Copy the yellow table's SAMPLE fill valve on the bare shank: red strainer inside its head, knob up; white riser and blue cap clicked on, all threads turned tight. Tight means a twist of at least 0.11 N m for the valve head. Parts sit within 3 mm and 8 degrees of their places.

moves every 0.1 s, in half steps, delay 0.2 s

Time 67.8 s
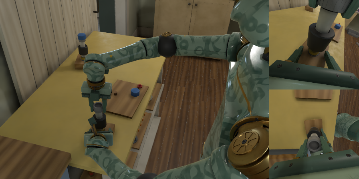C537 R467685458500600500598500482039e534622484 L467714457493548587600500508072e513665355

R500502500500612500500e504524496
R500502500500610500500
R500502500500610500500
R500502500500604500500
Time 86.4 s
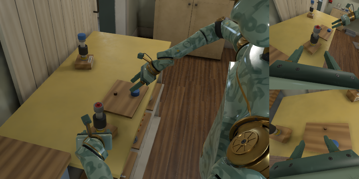C537 R501696516431572505506500600066e601623529 L470679421493550587600500508072e508655310

R532540558500514500500
R521528540500508500500
R512516525501504501500
R505506512
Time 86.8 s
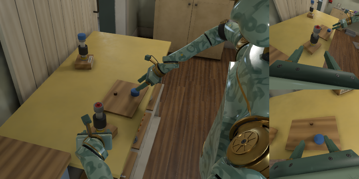C537 R508705529431572511516500599066e606626528 L470679421493550586600500508072e508655310

R503500503500502500500
R500498500
hold
hold
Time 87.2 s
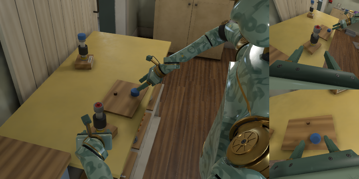C537 R509707533431571512518500598066e607626528 L470679421493550587600500508072e508655310

hold
R490520501
R477540505
R472550505
R474546505e472546485
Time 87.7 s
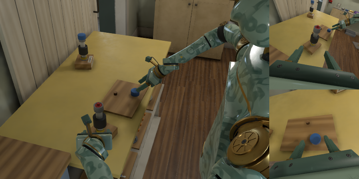C537 R508710533431571512518500598066e605628528 L470679421493550587600501508072e508655310

R483532505e485538487
R491518503
R496506501
R500502500
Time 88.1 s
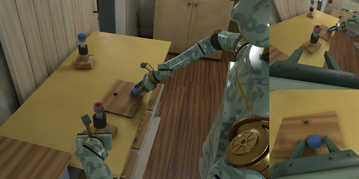C537 R503718534431571512518500598066e599636525 L470679421493550586600500508072e508655310

hold
hold
hold
R500498500500500500460
R500498500500500500460
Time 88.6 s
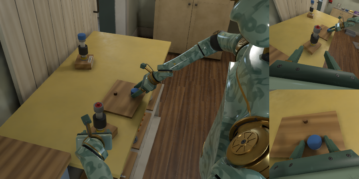C537 R503719534431571513518500598066e599637525 L470679421493550587600500508072e508655310

R500498500501500501460
R500500500501500501490
R500486497500498500490
R500462494500494500490
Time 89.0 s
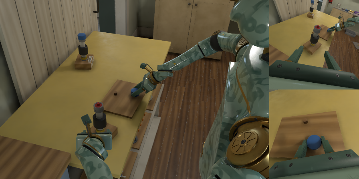C537 R503719534431571513518500598046e599637525 L470679421493550587600500508072e508655310

R495442483500492500500
R489436461500488500500
R482434440500486500500
R477438423499484499500
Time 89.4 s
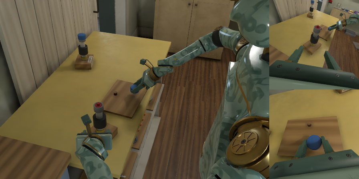C537 R502710531430571510514500599046e600633526 L470679421493550587600500508072e508655310

R473438416500484500500
R472440411500484500500e480486502
R471440410500484500500e474486502
R471442410500484500500e469490499
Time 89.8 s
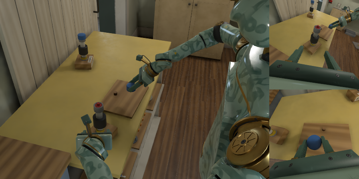C537 R497697515430571502502499600046e600628528 L470679421493550587600500508072e508655310

R472444408499484499500e465494497
R474444407497482500500e461494496
R472448406499480501500e452494493
R471450404500480500500
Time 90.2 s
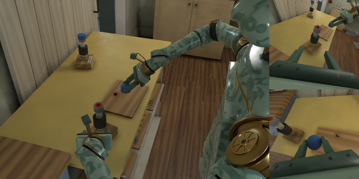C537 R491685496430572494491500600046e594626527 L470679421493550587600500508072e508655310

R472452406500480500500
R475454408500480500500
R476458418500482500500
R480466434500486500500
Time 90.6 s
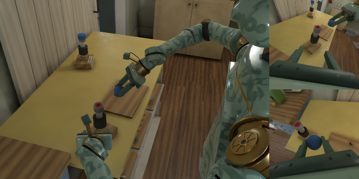C537 R485675476432571483476500597046e583625525 L470679421493550587600500508072e508655310

R488478454499490501500
R494486473
R499492487
R500498497500498500500
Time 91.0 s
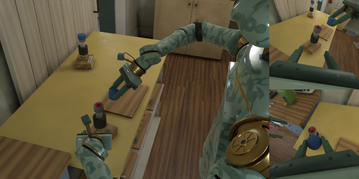C537 R481669463434571477467500594046e573624522 L470679421493550587600500508072e508655310

R500500500
R500500500500500500500
hold
hold
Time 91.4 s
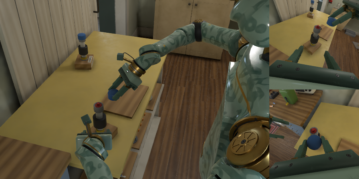C537 R481668462434571476466500594046e572624522 L470679421493550587600500508072e508655310

R478506491
R452512484e457504477
R440516479e447506470
R440516479e447506467
R455518484e461512473
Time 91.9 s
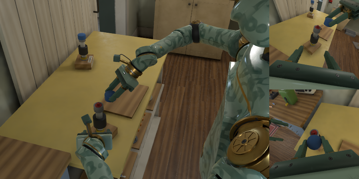C537 R476670461434571476466500594046e568625519 L470679421493550586600501508072e508655310

R472520490
R489520494
R496516498
R500510500
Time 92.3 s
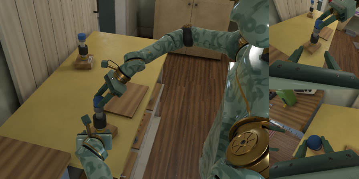C537 R466674457434571476466500594046e559627514 L470679421493550586600500508072e508655310

R503504500
hold
hold
R500510500
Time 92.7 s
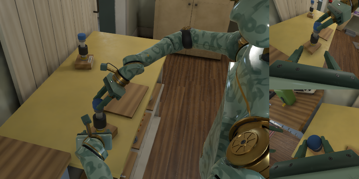C537 R465676457434571476466500594046e559628513 L470679421493550587600500508072e508655310

R501520499
R503524500
R501530499
hold
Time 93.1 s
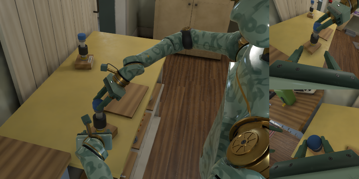C537 R466677457433571476466500594046e559629513 L470679421493550587600501508072e508655310

hold
hold
R501516499
R501504499
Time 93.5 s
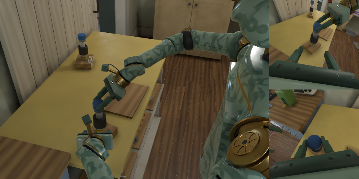C537 R466677457432569476466500594046e560630513 L470679421493550587600501508072e508655310

R501498499
R501492499
R501490499
hold
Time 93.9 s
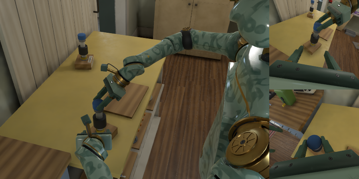C537 R465677457433571476467500594046e560629513 L469679421493550586600500508072e508655310

hold
hold
R501500499
R501504499
hold
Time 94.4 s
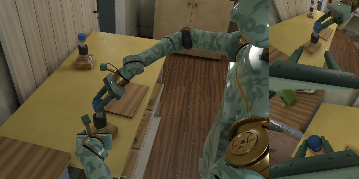C537 R465676457434571476466500594046e559629513 L469679421493550587600500508072e508655310

hold
hold
R503500500501500499530
hold
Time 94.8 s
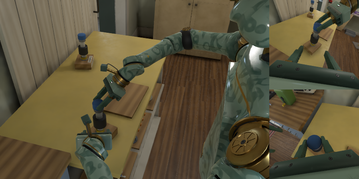C537 R465677457434571476466500594046e559629513 L470679421493550587600500508072e508655310

hold
hold
R504496502
R513490505
R528482510
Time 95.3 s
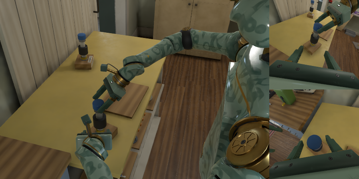C537 R466677457434571477466500594076e559629513 L470679421493550587600500508072e508655310

R546474514
R561468522
R570464525
R570464525
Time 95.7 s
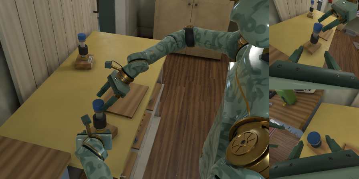C537 R470675458434571477466500594076e564627516 L470679421493550587600500508072e508655310

R563468521e557474529
R546478514e539476518
R527486508
R511494503
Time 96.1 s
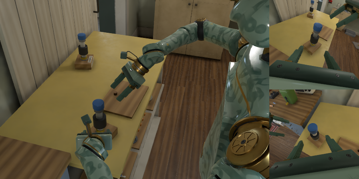C537 R485666464434571477467499594076e576622524 L470679421493550587600500508072e508655310

R504498502
hold
hold
hold
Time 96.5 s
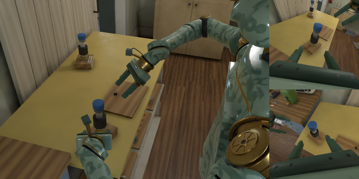C537 R489665465434571477466500594076e580620525 L470679421493550587600500508072e508655310

hold
hold
hold
hold
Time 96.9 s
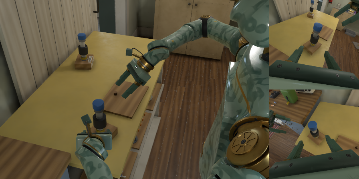C537 R489665465434571477466500594076e580620525 L470679421493550587600500508072e508655310

hold
hold
hold
hold
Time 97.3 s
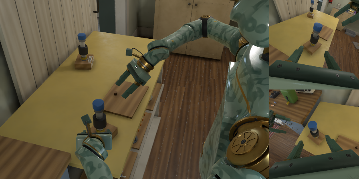C537 R489665465434571477466500594076e580620525 L470679421493550587600500508072e508655310

done
